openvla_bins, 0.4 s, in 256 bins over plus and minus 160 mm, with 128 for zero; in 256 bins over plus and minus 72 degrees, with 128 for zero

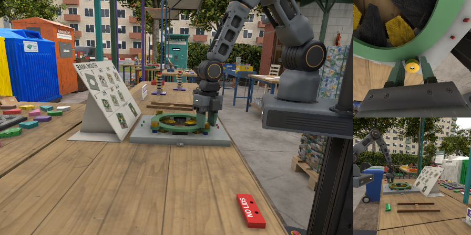R 108 20 841, -4 97 25, 86 -10 51, 38. Base. Camera 302, 3 -96 -26

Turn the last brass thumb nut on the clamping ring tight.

128 128 129 132 43 105 103 128 128 128
